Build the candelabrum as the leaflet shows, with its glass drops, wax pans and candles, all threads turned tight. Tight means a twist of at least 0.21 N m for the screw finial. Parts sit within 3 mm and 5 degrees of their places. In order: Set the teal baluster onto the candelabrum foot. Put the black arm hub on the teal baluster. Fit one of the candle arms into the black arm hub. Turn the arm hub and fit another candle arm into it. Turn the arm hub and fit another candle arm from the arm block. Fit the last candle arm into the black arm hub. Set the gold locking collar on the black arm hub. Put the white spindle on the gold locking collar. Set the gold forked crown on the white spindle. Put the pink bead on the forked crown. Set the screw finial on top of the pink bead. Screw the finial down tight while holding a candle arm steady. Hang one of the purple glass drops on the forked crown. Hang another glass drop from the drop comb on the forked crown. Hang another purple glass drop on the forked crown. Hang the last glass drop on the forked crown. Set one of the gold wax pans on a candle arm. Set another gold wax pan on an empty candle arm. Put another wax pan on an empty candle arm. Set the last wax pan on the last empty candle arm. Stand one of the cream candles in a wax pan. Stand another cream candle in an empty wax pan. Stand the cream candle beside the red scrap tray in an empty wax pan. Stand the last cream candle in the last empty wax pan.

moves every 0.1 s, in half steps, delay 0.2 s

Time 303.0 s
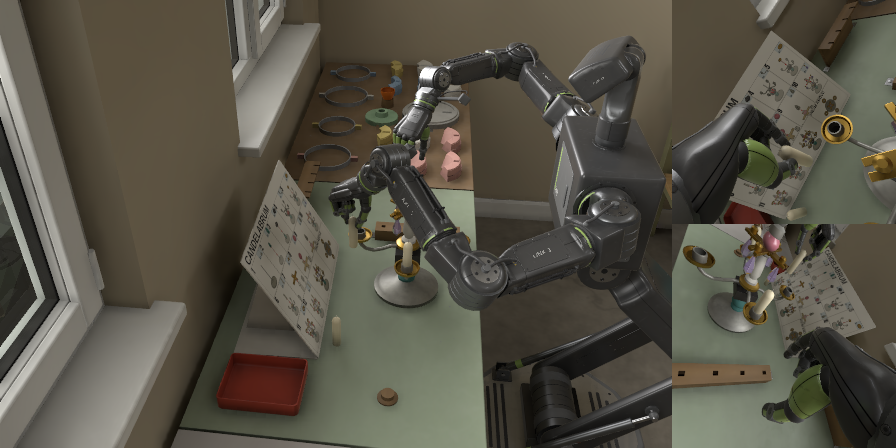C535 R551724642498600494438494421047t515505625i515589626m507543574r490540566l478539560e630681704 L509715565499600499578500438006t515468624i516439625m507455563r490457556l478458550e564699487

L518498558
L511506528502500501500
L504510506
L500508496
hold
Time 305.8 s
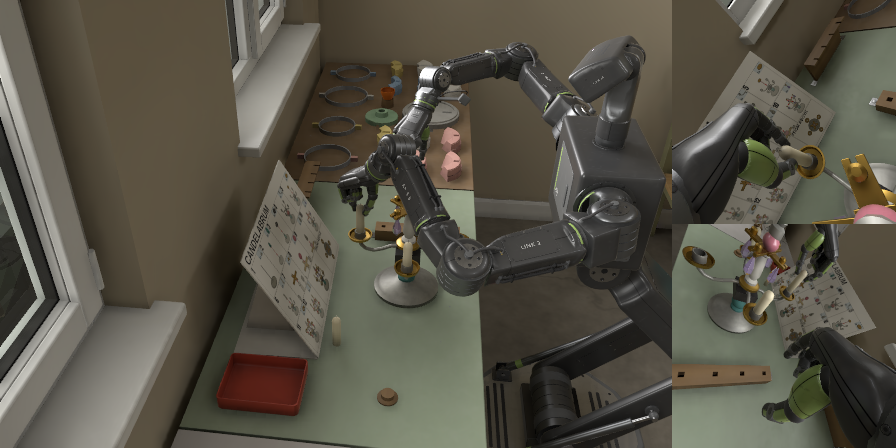C535 R551724641498600494438494421047t515505625i515589626m507543574r490540566l478539560e629680704 L513720581499600500578501437006t515468624i516439625m507455563r490457556l478458550e560700499

L503508499
L502508496
L502506496
hold
Lt503484495
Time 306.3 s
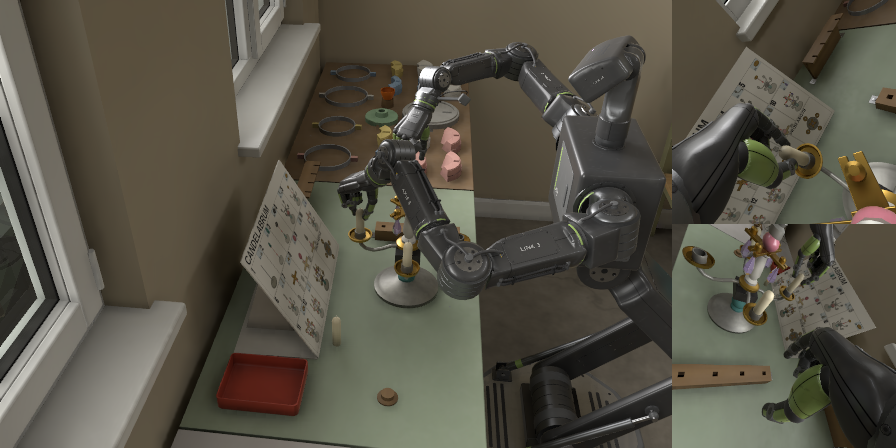C535 R551724641498600494438494421047t515505625i515589626m507543574r490540566l478539560e629680704 L513723581499600500578501437006t515468624i516439625m507455563r490457556l478458550e560702498

hold
hold
Lt501491498i501509498
Lt499499500i500501500
Lt499502500i500498500
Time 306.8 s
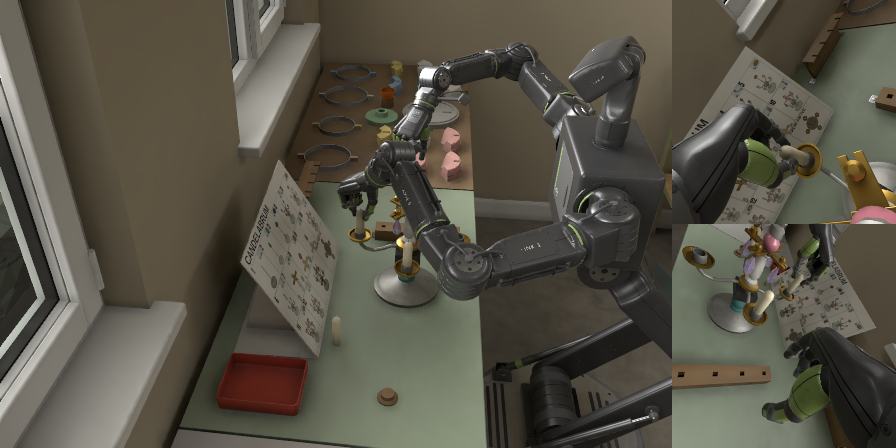C535 R551724641498600494438494421047t515505625i515589626m507543574r490540566l478539560e629680704 L513723581499600500578501437006t517468624i516439625m507455563r490457556l478458550e560702498

L502494496t499504500i500496500
L501478494t500506500i500493500m500500502r500501502l500501501
L498468486500504500500t499506500i499493500m500501506r500501504l500501503
L491492455500516500500i499496500m500502507l501502506e512498468
L481528423500528500500m499501507r500501506l500501504e524516440
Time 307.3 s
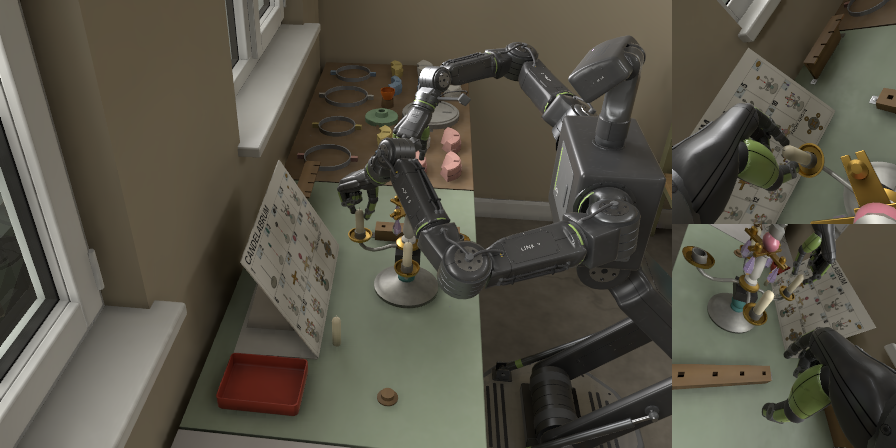C535 R551724641498600494438494421047t515505625i515589626m507543574r490540566l478539560e629680704 L513720580499600500578501437015t516474624i516433626m507455564r490458557l478459551e560702498

L475546407500534500500m499500505
L475552407500534500500m500500502r500499503l500500502
L478546410500534500500m500500502r500500502
L478548410500536500500r500500502
L476548410500536500500r500501502l501500502
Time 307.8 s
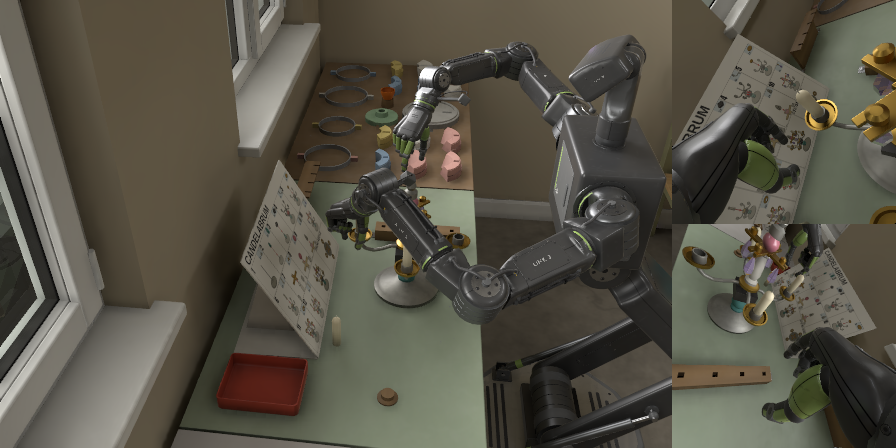C535 R551724641498600494438494421047t515505625i515589626m507543574r490540566l478539560e629680704 L507729559499600500558500419018t515477624i515430626m506457572r490459564l478460557e566706485

L476548410500534500500m500499501
L478550410500534500500
L478548415499532502500l500501501
L486546439499524502500
L492540467499514502500
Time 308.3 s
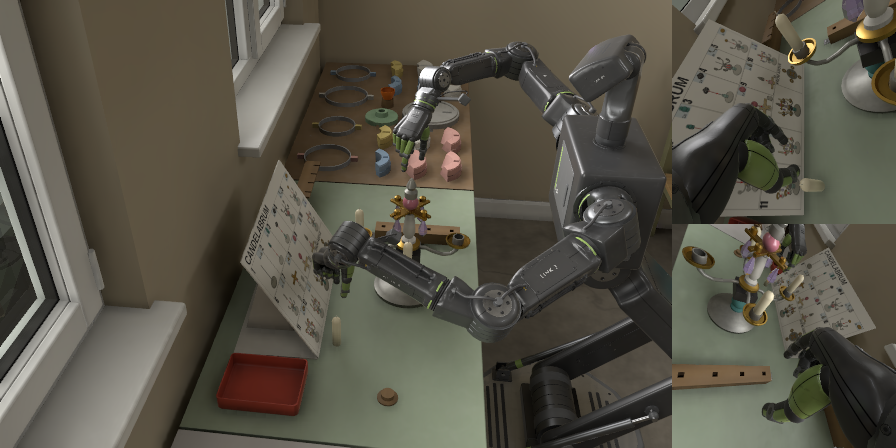C535 R551724641498600494438494421047t515505625i515589626m507543574r490540566l478539560e629680704 L500743535500600500530500405019t515477624i515430626m506456574r490459566l479460559e570711479

L498524486498508499500
hold
L502496501499500502500
hold
hold
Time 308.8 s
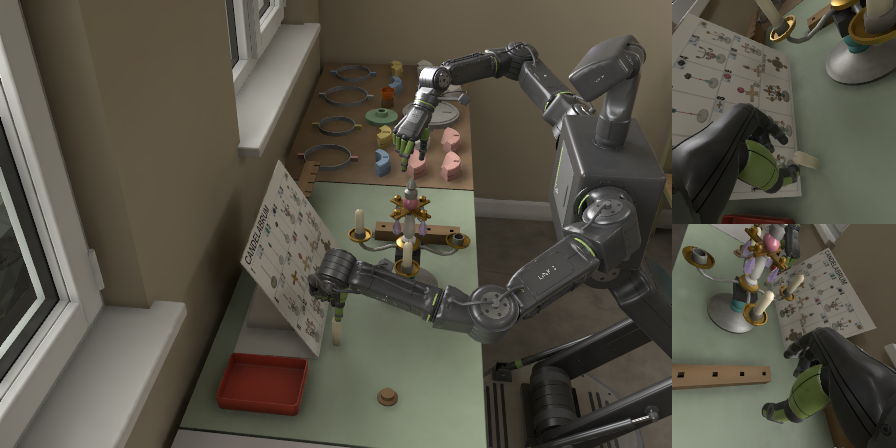C535 R551724641498600494438494421047t515505625i515589626m507543574r490540566l478539560e629680704 L498750528500600500520500402019t515477624i515430626m506456574r490460566l478461560e570713481

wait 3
L502498501
hold
L502498501
hold
hold
L502512501
L502528501
L501536498
L501532498
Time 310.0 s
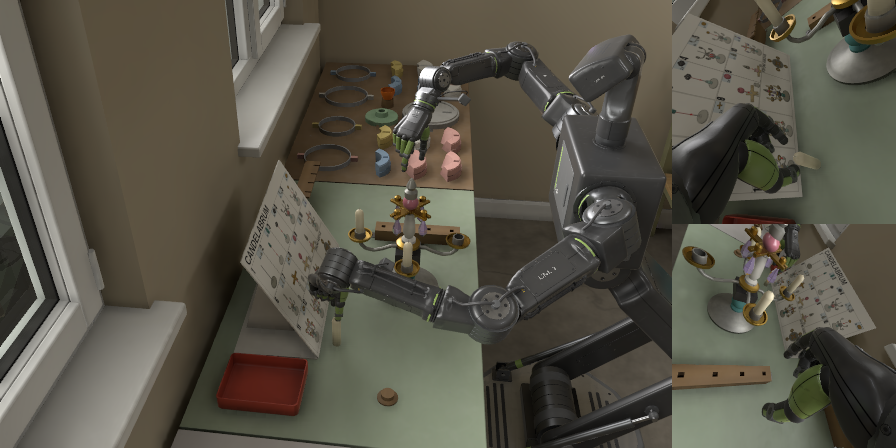C535 R551724641498600494438494421047t515505625i515589626m507543574r490540566l478539560e629680704 L498751529499600499520500402019t515477624i515430626m506456574r490460566l478461560e570714480

L503524499
L503514499
L503506499
hold
hold
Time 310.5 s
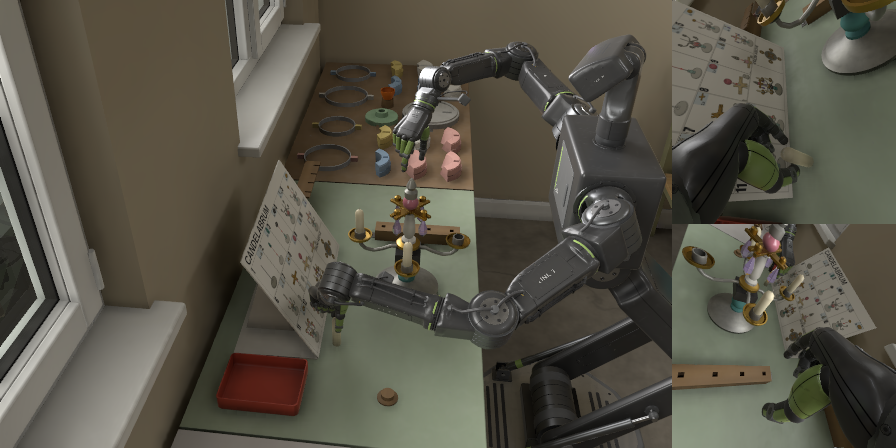C535 R551724641498600494438494421047t515505625i515589626m507543574r490540566l478539560e629680704 L498759529500600499520500402019t515477624i515430626m506456574r490460566l478461560e571717481

hold
Lt500495500i500505500
L501500498
Li500506500
Lt500496500i500506500
Li500506500
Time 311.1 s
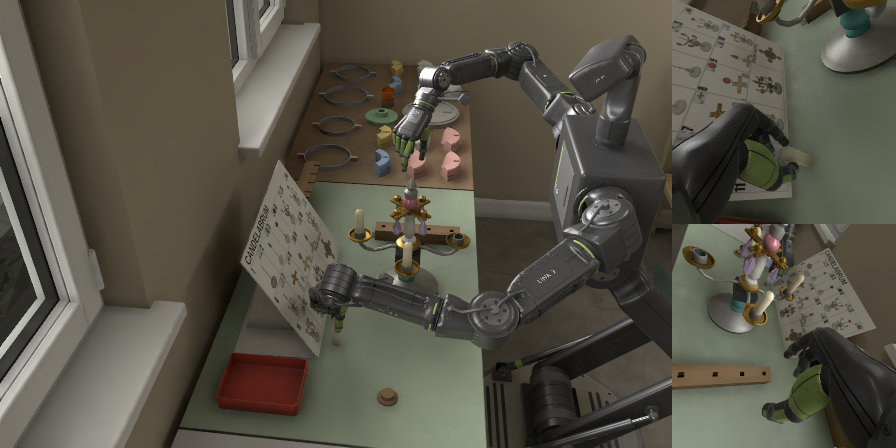C535 R551724641498600494438494421047t515505625i515589626m507543574r490540566l478539560e629680704 L498760528500600499520500402013t515473624i515434626m506456574r490460566l478461560e571718481

Lt500496500i501506500
Lt500498500i501504499
Lt501492498i502509497m500500498r500500499l501500499
L502496501t501485495i502515494m500500497r500500497l501500497
L503490499t501483494i502516494m500500497e496490498
